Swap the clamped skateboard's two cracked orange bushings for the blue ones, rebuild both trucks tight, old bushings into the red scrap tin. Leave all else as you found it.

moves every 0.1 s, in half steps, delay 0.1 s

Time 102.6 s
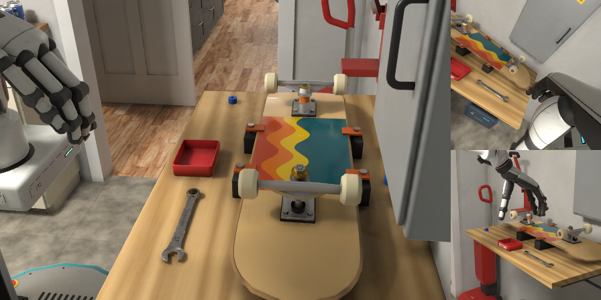C530 R426577406500600500599500483136t521485675i530648677m506649678r482650673l460647646e354512502

hold
B505500500
B517501500
B532501501
B546502501
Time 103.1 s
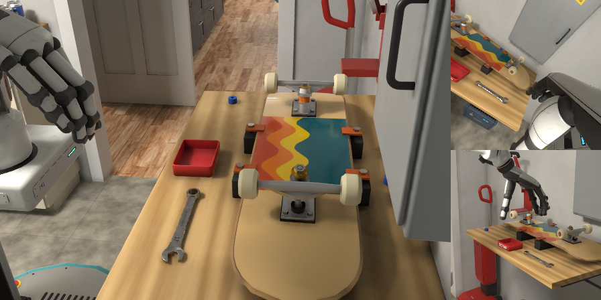C530 R432577405500600499599500483136t521484675i530648677m506649678r482650673l460647646e361512501

R506502499 B554502501
B555502501
B550502501
B541502501
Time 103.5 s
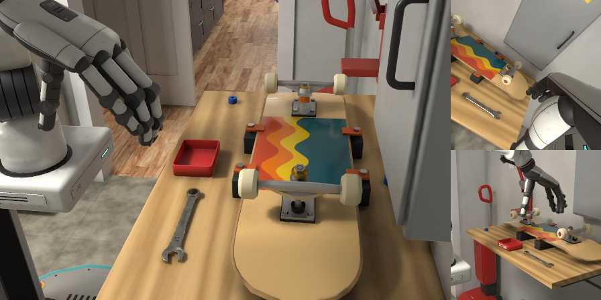C530 R457577402500600500599500484136t521484675i530648677m506649678r482650673l460647646e384512498

B526501501
B511500500
hold
hold
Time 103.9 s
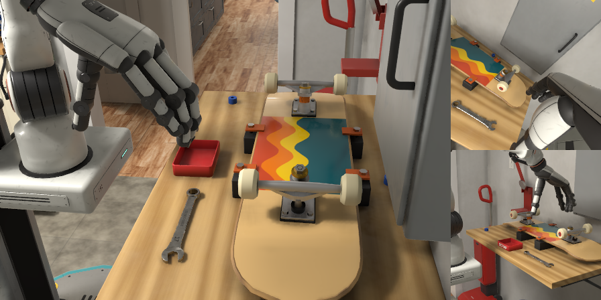C530 R463577401499600500599501484136t521484675i530648677m506649678r482650673l460647646e391512498

hold
R503500501
hold
hold
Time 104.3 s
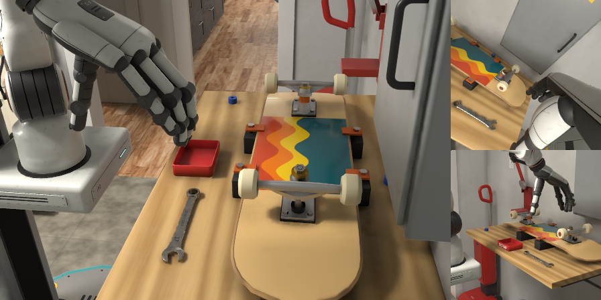C530 R463577401500600500599500484136t521484675i530648677m506649678r482650673l460647646e391512497

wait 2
Ri501500500r500489502l500498501
Ri502500500m502500500r500447494l502472509
Ri503500500m503500500r502413457l508428497
Rr504428429l510414458
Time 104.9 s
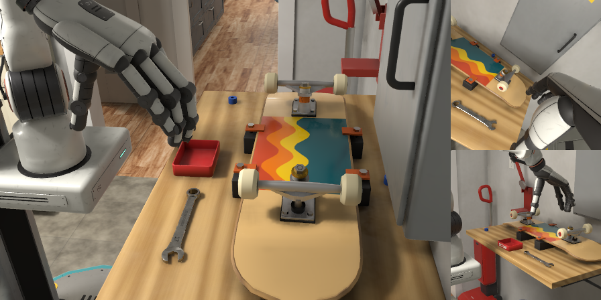C530 R463577401500600500599500484136t521485675i531648677m507649678r482610671l462627653e391512497

Rr502469434l506446433
Rr501496467l502483450
Rl499501478
Rr500500497l501501494
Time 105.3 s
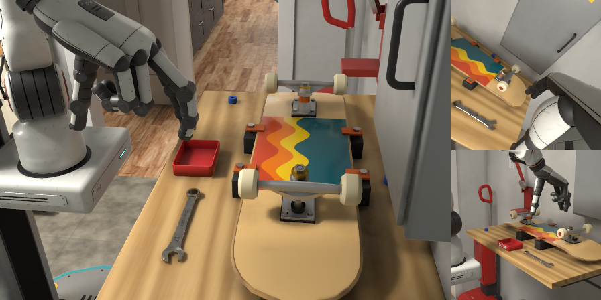C530 R463577401500600500599500484136t521484675i533648677m509649678r485557597l469554590e391512497

R512502503502498499500t500505501i501492501m500494500l501502496
R533506510504494498500t500511501i501486501m500489500l501501498
R549510512504490498500t500512501i500487500m500488500
R553512512504490498500t500513500i500489500m500488500
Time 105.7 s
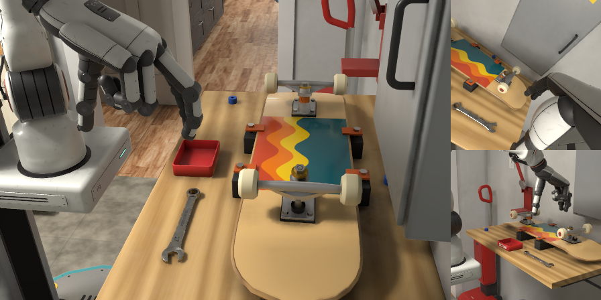C530 R468578403500600501599500487124t522493677i534636678m508641678r485557594l470555585e392512494

R554512514506490498500t500512500i500488500m500488500
R552512515505490496500t500512500i500488500m500488500
R551512513505490496500t500513500i500488500m501488500
R549512514503490497500t500512500i500488500m501488500
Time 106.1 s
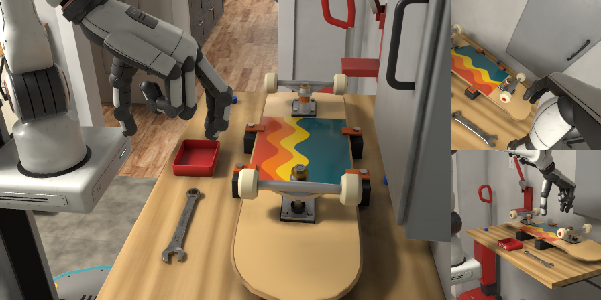C530 R480581405501600505600499495093t522508677i534621678m508625678r485557594l469555585e396512488

R549512514503490497500t500511500i500488500m500488500
R549512514505490496500t500510500i500488500m500488500
R549514512505490496500t500510500i500488500m500488500
R550514511505490496500t500509500i500488500m500488500
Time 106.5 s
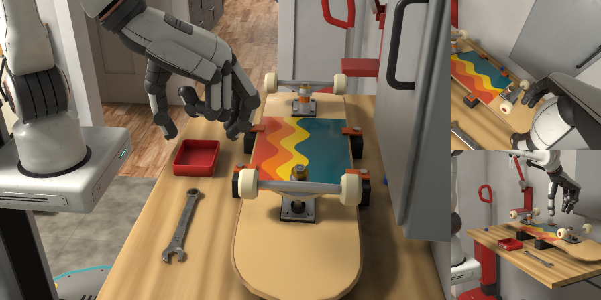C530 R491584408502600508600498502063t522523677i534605678m509609678r485557594l469555585e401513482

R549512514505490496500t500509500i500488500m500488500
R549512514505492496500t500510500i500488500m500488500
R547514512504492498500t500510500i500494500m500488500
R547514512503492497500t500510500i500495500m500495500
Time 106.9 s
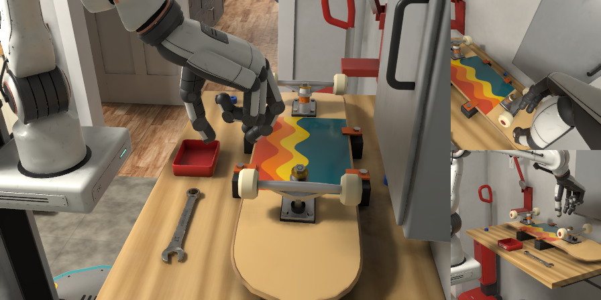C530 R501587411503599511600496509039t522533677i534592678m509595678r485557594l469555585e405514478

R547516512505490496500t500500499i500498500
R547514512505490496500t500507498i499494498m500495498r500500498l501500498
R547514512505492496500t500502500i500499500m500497500r500500499l501500500
R545514513505492496500i500501500
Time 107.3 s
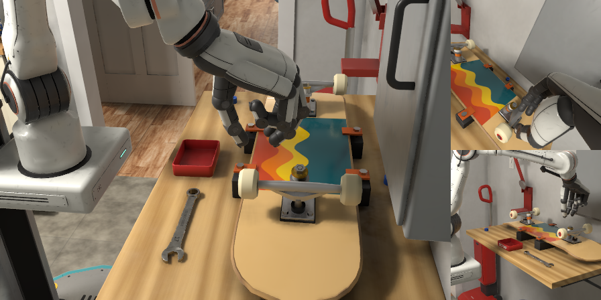C530 R511590413503599515599495516026t522540676i533586678m509589678r485557594l470555584e412517472

R545516513503492497500t500501501m500501501l500500501
R544516511503492497500t500503499i500499499m500499499
R544516511506490498500t501513496i499494498m499494497r500500497l500501497
R544516511506490498500t500501500i500501500m499500500r501500500l501500500
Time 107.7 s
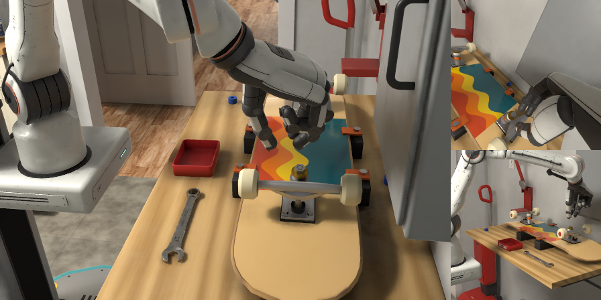C530 R523594416503598518597493523019t522545676i533586677m509586677r485557593l469555585e421521465

R534512509503494497500t500505499i500499500m500498499r500500499l501500499
R516504506t501510498i499496499m500496499r500500496l501501497
Rt501514496i499494498m500494497r500500496l501501496
Rt499493503i501504502m500505502r500500503l500500502
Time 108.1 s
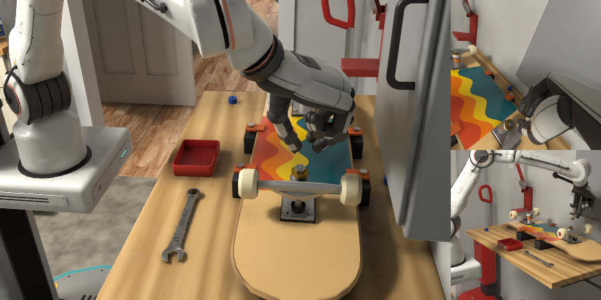C530 R529597418503598521596491527004t523556673i532581676m508581676r486557590l470556581e424524463

Ri501507502r500500503l500500502
Rr500500503l500500503
Rr500500501l500499502
R496496502
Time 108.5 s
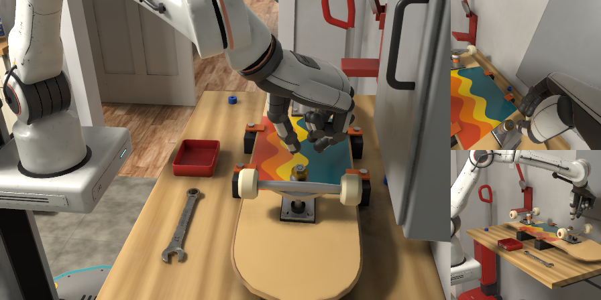C530 R529597418504598521596491527018t521547677i533587678m509587678r486557593l470556583e424524463

R494496502r500500501
R496496502
hold
hold
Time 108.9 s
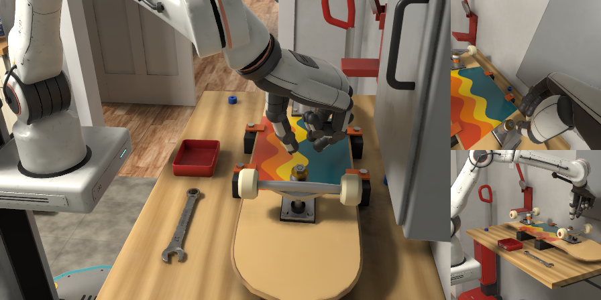C530 R529596418504598520596491527020t521546677i533587678m509587678r486557594l469555585e424523463

R497502503501522506500
R495506504502546510500
R494508507500556511500
R496508506500556511500
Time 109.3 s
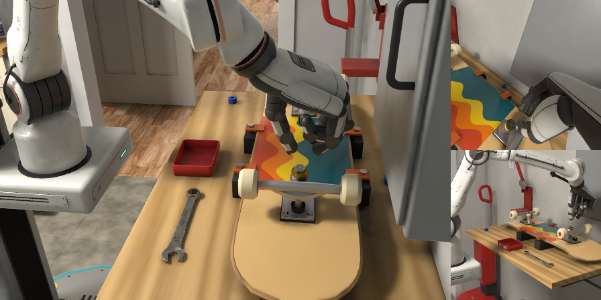C530 R529598418503598521600495505020t521546677i533587678m509587678r486557594l469555585e421521467

R496508506501558513500
R496508506501558513500
R496508506498554512500
R498508505498554512500
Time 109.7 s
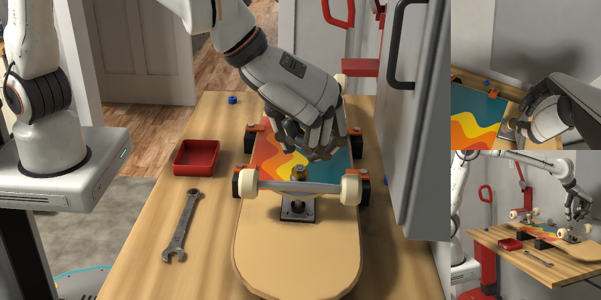C530 R528600419503598522591506459020t521546677i533587678m509587678r486557594l469555585e414516477

R497508503498554512500
R497508503498552512500
R498508505498552512500
R498508505501552513500
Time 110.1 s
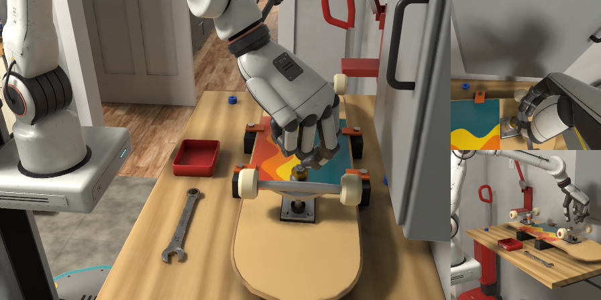C530 R528602419504598521571512431020t521546677i533587678m509587678r486557594l469555585e413515480

R497506503500540511500
hold
hold
hold
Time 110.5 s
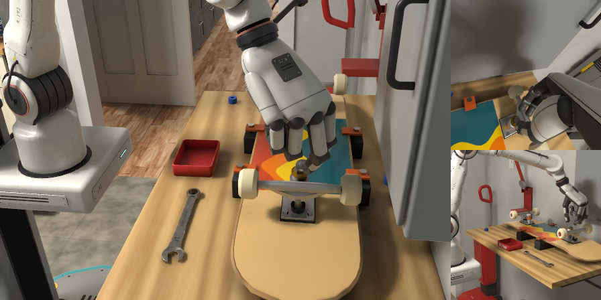C530 R528603420504598520553515417020t521546677i533587678m509587678r486557594l469555585e415516482

hold
hold
R497506503497478493500
R496514506495454485500
R495514504495448483500
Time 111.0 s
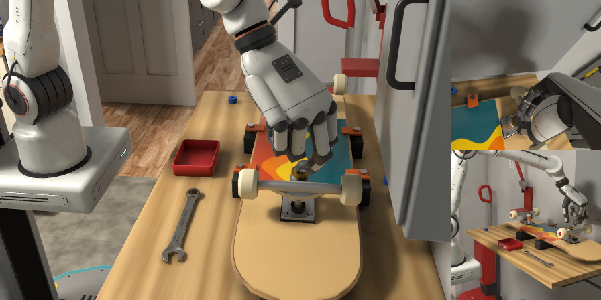C530 R528604420504598519563513423020t521546677i533587678m509587678r486557594l469555585e414515482

R495512504495452485500
R497512503495460485500
R497516503497474488500
R497520503
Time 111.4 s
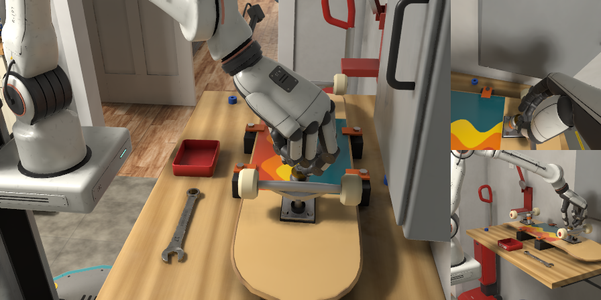C530 R528608421508598517586502449020t521546677i533587678m509587678r486557594l469555585e411515481

R497514503
R498506501500500500500
hold
R498498501
Rt500504499i500499500m500498500
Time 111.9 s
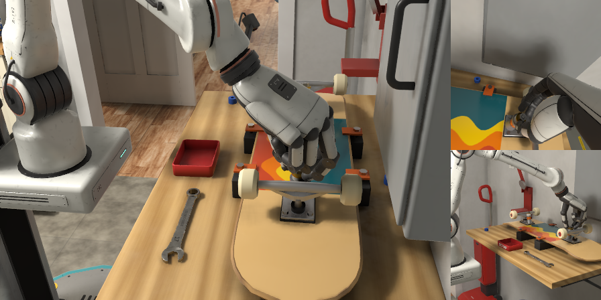C530 R528610422508598518586502450020t521546677i533587678m509587678r486557594l469555585e412515480

Rt500506499i500496500m500495500
Rt500506500
Rt500499500i500496500m500495500
Ri500496500m500500499
Rt501511497i500497499m500494497r500500498l501501499
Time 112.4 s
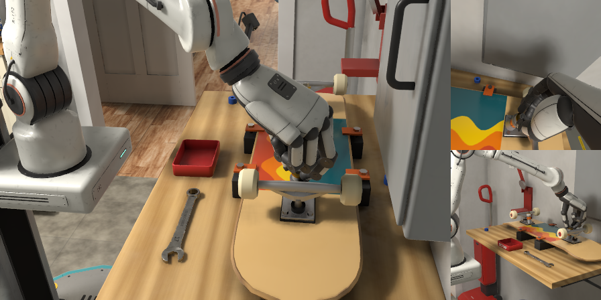C530 R528610422508598517586502450013t521549677i533583678m509584679r486557594l469555585e412515480

Rt502522493i499493497m500490495r500500496l501501496
Rt502524492i498492496m500488495r500500496
Rt502523492i498492497m499486494r500500496l501501496
R499500503499494498500t501520493i498493497m499487494r500500496l501501496
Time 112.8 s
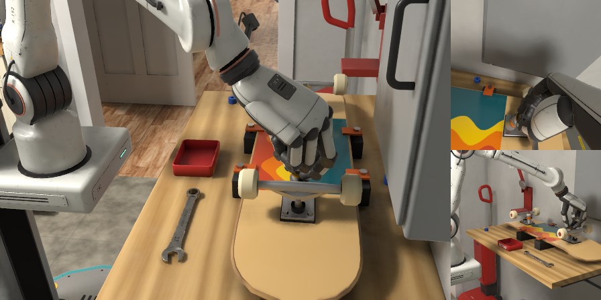C530 R528610421508598517586502450009t522552676i533580677m509584678r486557590l470556581e412515480

R499500503501488497500i499493498r500500496
R500502500500482496500t502523491i499492497m500486493r500501496l500501497
R500500500500476496500t501522492m500486494r500501496l500501497
R500500500499474494500m500487494r499501496l500501497
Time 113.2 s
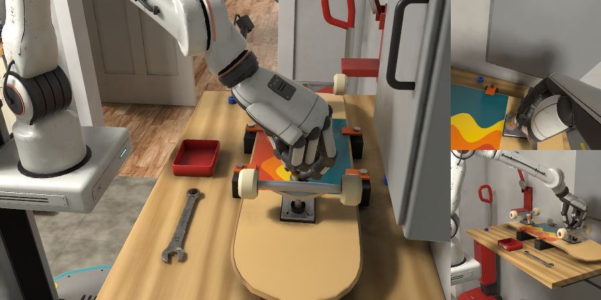C530 R527610421509598517591499459008t523553676i534580677m508584678r486558585l470558577e412515479

R501500502501472493500t501524491i498491496m500485493r499501496l500501497
R501500502501470493500t501527489i497489496l500501497
R501500502501468493500r500502498
R502498504501468493500t500527490
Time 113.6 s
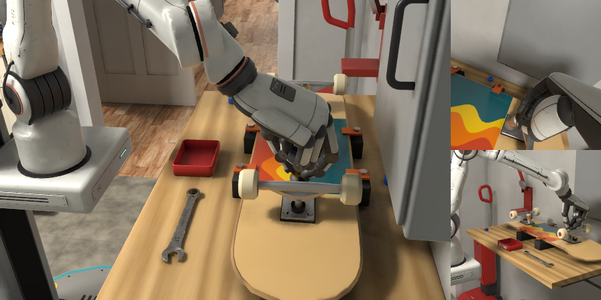C530 R527610421509598518598495479007t523553676i534581677m509583678r486558580l469559573e415517475

R502498504501468493500
R501500502501466493500t501526490i498490496r499502499
R501500502500464491500t501525491i498491497
R501500502500458491500t501524491m499486493
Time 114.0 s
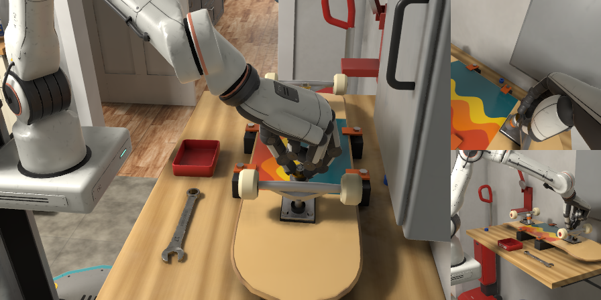C530 R527610421509598519600491500007t522553676i533580677m509583678r486560580l469559572e417519471

R501500502500450491500
R503500501502440488500t502522492i498493497m499487493
R503500501500430485500
R503498501500424485500
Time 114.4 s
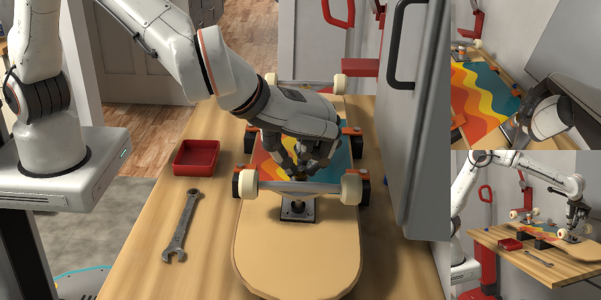C530 R527610421509597521592484536007t521553676i533580677m508583678r485561579l469559572e424524462

R503498501500424485500
R503500503501426487500t501524491i498492497
R502498504501430487500
R502498504501452493500i498491497m500487494
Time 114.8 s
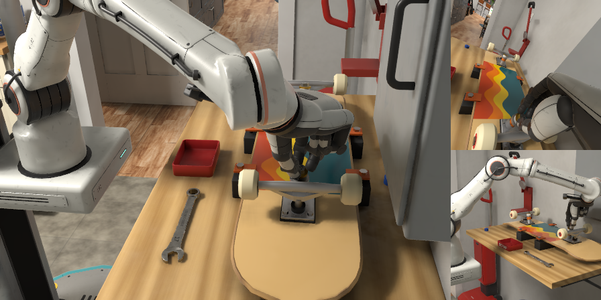C530 R528610421508597524551475583007t522553676i533581677m508582677r485561579l469559572e440542447

R502498504502478499500t501525491
hold
R500500504501500502500t500524491
hold
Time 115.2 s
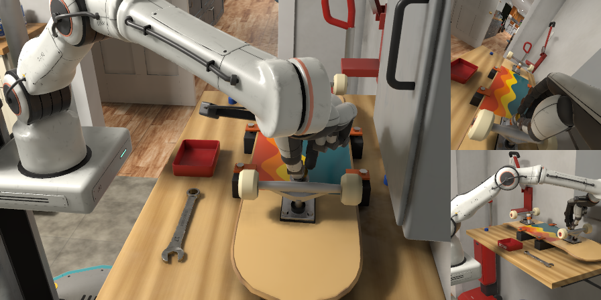C530 R528610420506596526537474589007t522553676i533581677m507582678r485561579l469559572e443547445

Rt500522492m501488494
Rt500520493i499492498m500489495
R498498505501502502500t500509497i499496499m500495498
R498498505501506502500t500500499i500501500m499500500
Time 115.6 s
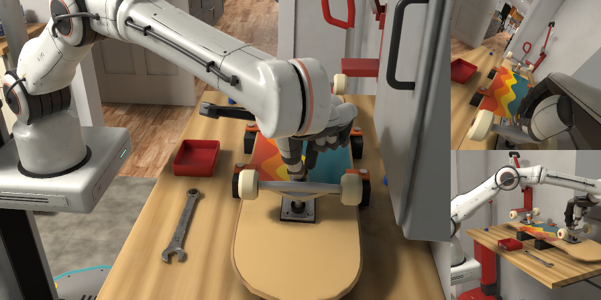C530 R528610421506596526537474589007t522553676i534581677m508582678r485561579l469559572e443547445

R500498504499512503500t500499500m500501500
R500498504500516504500t500499500i500503500m500503500
R497498503501534508500t500499500i500503500m500504500
R497498503501558513500i500503500
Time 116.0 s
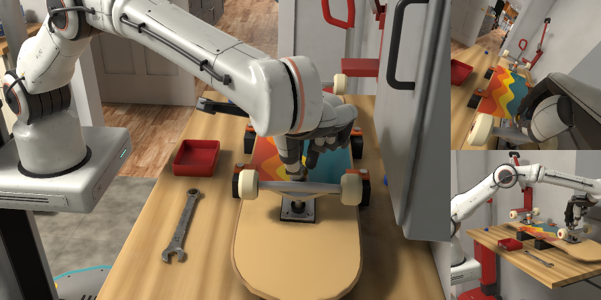C530 R528610421506596526547474584013t521549676i533583677m507584678r485561579l469559572e440542447

R495496504502574514500t501499500
R495496504500580515500i500499500
R495498504500582515500t501501499r501500500l499500500
R495498504500584515500t501501499
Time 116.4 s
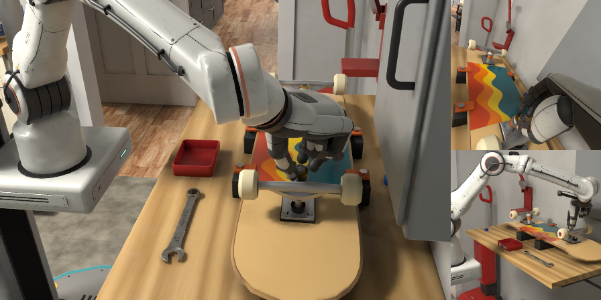C530 R528610421507597524582480554017t521547676i533585677m507586678r485561579l469559572e430530456

R495496504500580515500t501502499
R496496506499572513500
R497496503498564512500r499500500l501500500
R497498503498556512500
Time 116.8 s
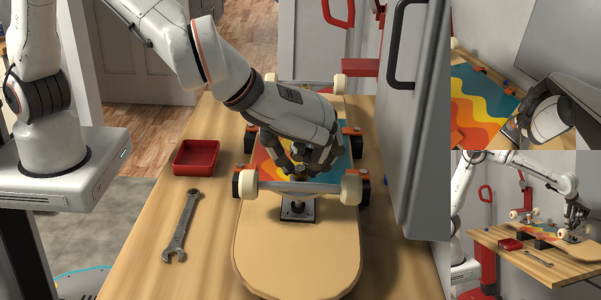C530 R528610421509597522600491499015t522548675i533584677m507586678r486561579l468559572e418519470

R499498503498550510500t500500501
R499498503498548510500
R499496503498544510500
R499498503498542510500
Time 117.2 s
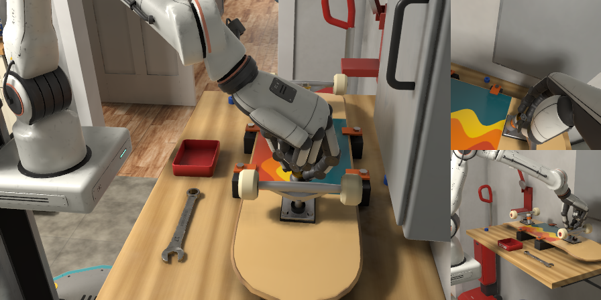C530 R528610422509598519592499461015t522548676i533584677m507586678r486561579l468559572e413515478

R498498501500542509500
R500498500500542509500t500501499
R501498502500542511500
R501498502498544512500
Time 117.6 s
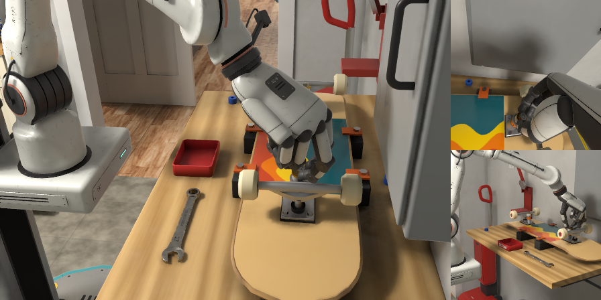C530 R528610422509598518575505434015t522549676i533584677m507586678r486561579l468559572e411515482

R498498501498546512500
R499498498498540512500t500499500
R499498498499522507500
hold
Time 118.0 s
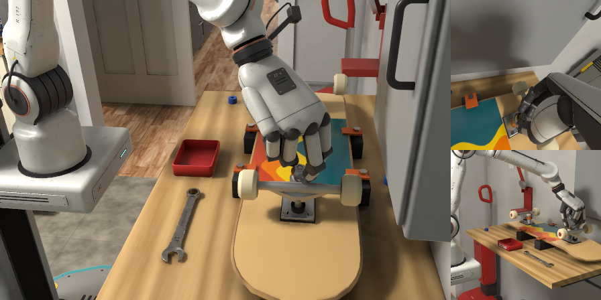C530 R528610422507599516548511413014t522549676i534584677m507585677r486561579l468559572e414515483

Rm500502501
hold
Rt500501501i500503501m501498501r501496515l501496513
R497500499499496498500t500502501m501497501
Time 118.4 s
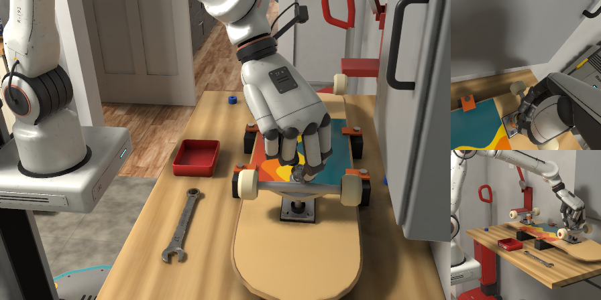C530 R528610422506599515547511413015t522548676i534584677m508585678r486559583l469557575e415515483

R497500499499490498500m501496501r500498511l502498509
R497498499501486497500i500499499m501499499l501500502
R498500501500480496500t500505498i500496499m500498498r499501498l501501499
R498500501499470492500t500507498i500495499m500496498r500501497l500501498
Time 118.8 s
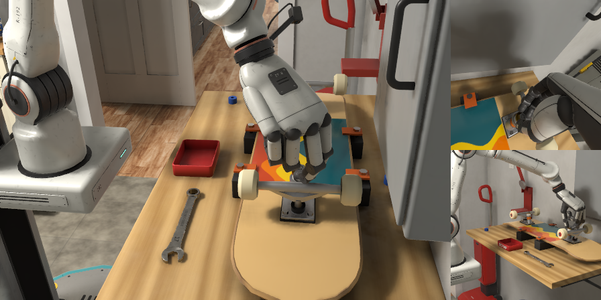C530 R528610422506599516554510417013t522549677i533585677m509583678r486557594l470555584e414515483

R498498501498462490500r500501497l500501497
R498498501500460489500t500505499r500500498
R498500501500458489500t500506499r500500498
R498500501500458489500t500507498i499498500l501500499
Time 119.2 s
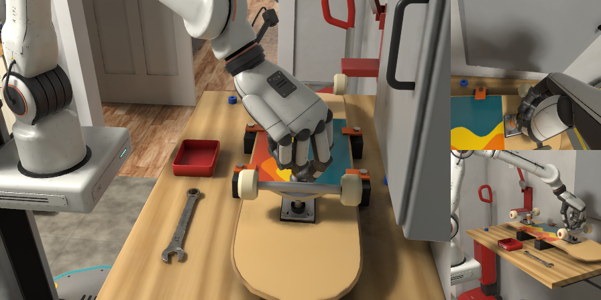C530 R528610422508598517578504438011t522551676i534582677m509583678r486558590l469557581e411515482

R498500501500458489500
R500500500500458489500t501508497i499497499m500494497r500501498l500500498
R500500500500456489500t501509497
R500500500500452489500t501511497i499496499m500493497r499501498
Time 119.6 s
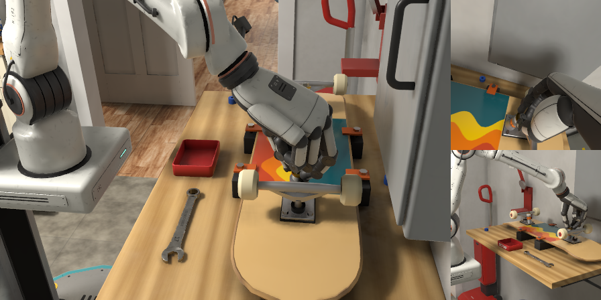C530 R528610421508598518593499462010t522551676i533582677m509583678r486558588l470557580e412515479

R501498502500450489500
R500500500501446487500t500513497i499495499m500492497r500500498l501500499
R500500500500436485500t501514496
R500500500500428485500t501516495l501501498
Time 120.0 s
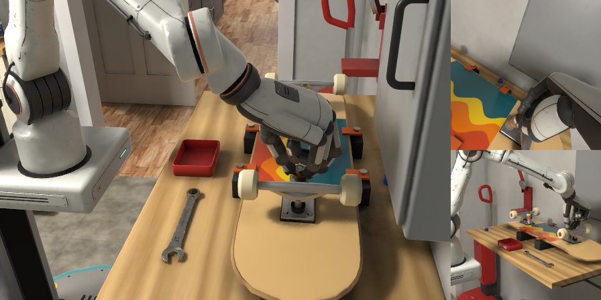C530 R528610421509598520600490501009t522551676i533581678m509582678r486558587l470557579e417518472

R501500502500424485500i499495498m499491496r500501498
R501500502499422483500t501517494l500501498
R501500502499418483500t501518494i499494498r499501497
R501500502500420485500t501520494i499494498m500491496l500501498
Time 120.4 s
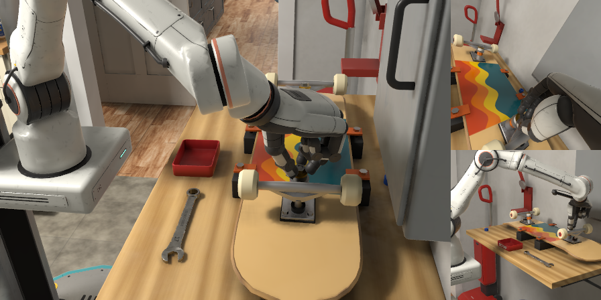C530 R528610421509597522576479561008t522551676i533581677m508582678r486559584l469558576e430530455

R501500502501424487500t501520493r500501497l500501498
R501500502500432489500t501521493i499493497m500490495r500501497l500501498
R502500504500456496500t500519493l500500498
R500498504503484501500t500518493m500490495r500501498
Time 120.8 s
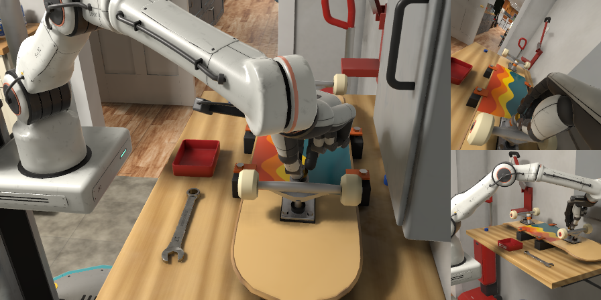C530 R528610421508597525540474588008t523552676i534581677m509582678r486560581l469559574e441543447

Rt500518494i498493498m500491496l501500499
hold
R498498505499500503500t500516495i498494498m500492496
R498498505499502503500t500506498i500498499m500497498l499500500
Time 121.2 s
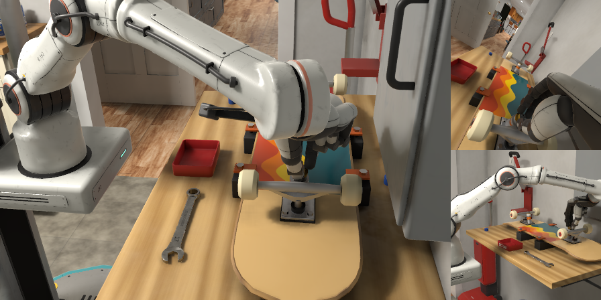C530 R528610421507596526537473589008t522551676i534581677m509582678r486561580l469559573e443547445

R497498503499506503500t500499500i500500499m500501500
R497498503500512504500i500501500
R497498503501520506500t500499500i500502500m500502500l501500500
R497498503500540511500t501499499i500503500m500503500
